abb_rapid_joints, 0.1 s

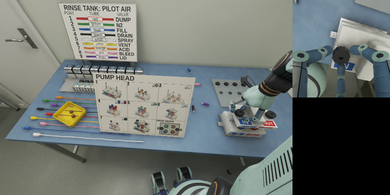R joints 47 2 121 10 51 66, 247 -264 134, 0 0 -100, -47 -88 0, 40, tips 0 -28 146, 25 14 146, -25 14 147. Torso joints 220. Base. Head -10 53. Camera 48 197 610, 59 -11 -80, -17 -98 0
MoveAbsJ [46.8,2.1,120.6,9.7,50.9,65.8], vmax, fine, tool0;
g_MoveTo 40.3;
Set_thumb [0.0,-28.1,146.2];
Set_index [24.7,13.6,146.1];
Set_middle [-24.5,14.0,146.6];
Set_torso [220.5];
Set_base [0.0,0.0,0.0];
Set_head [-10.1,53.1];

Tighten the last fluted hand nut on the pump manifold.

g_MoveTo 44.4;
Set_thumb [0.0,-30.2,146.3];
Set_index [25.8,15.0,146.1];
Set_middle [-26.3,14.7,146.7];
Set_base [0.0,-0.1,0.0];
